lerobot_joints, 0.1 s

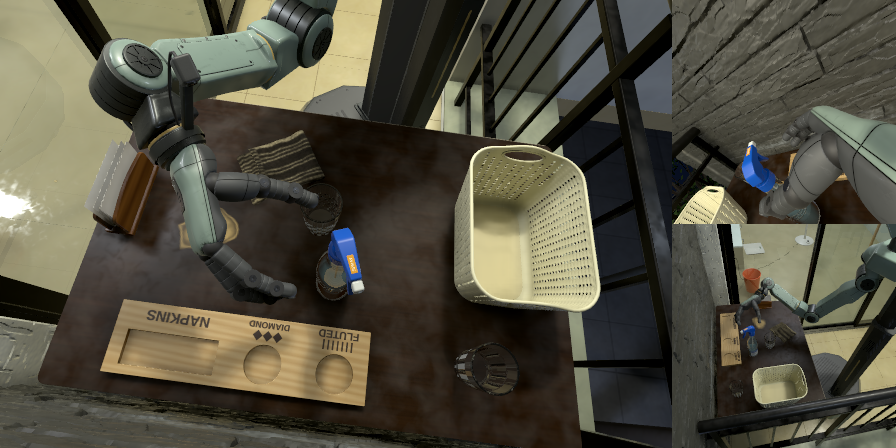R joints -26 27 95 62 -89 25, 473 461 965, -70 58 -41, 67 74 -10, 98, tips 19 -3 149, 27 114 150, 5 114 150, -17 115 146. Torso joints 538. Base. Camera 519 597 1401, -22 -29 -93, -87 49 6
{"j1.pos": -25.8, "j2.pos": 27.0, "j3.pos": 94.6, "j4.pos": 62.4, "j5.pos": -89.3, "j6.pos": 24.7, "grip.pos": 85, "thumb_x.pos": 19.1, "thumb_y.pos": -2.6, "thumb_z.pos": 148.7, "index_x.pos": 27.3, "index_y.pos": 114.2, "index_z.pos": 149.9, "middle_x.pos": 5.2, "middle_y.pos": 114.3, "middle_z.pos": 150.0, "ring_x.pos": -16.7, "ring_y.pos": 114.8, "ring_z.pos": 145.8, "t1.pos": 537.6, "forward.pos": 0.0, "left.pos": 0.0, "turn_left.pos": 0.0}

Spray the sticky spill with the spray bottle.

{"j1.pos": -25.8, "j2.pos": 32.5, "j3.pos": 82.5, "j4.pos": 67.8, "j5.pos": -91.8, "j6.pos": 15.4, "grip.pos": 85, "thumb_x.pos": 19.2, "thumb_y.pos": -2.5, "thumb_z.pos": 148.7, "index_x.pos": 27.2, "index_y.pos": 113.6, "index_z.pos": 149.9, "middle_x.pos": 5.2, "middle_y.pos": 113.7, "middle_z.pos": 150.0, "ring_x.pos": -16.6, "ring_y.pos": 114.4, "ring_z.pos": 145.8, "t1.pos": 537.6, "forward.pos": 0.0, "left.pos": 0.0, "turn_left.pos": 0.0}
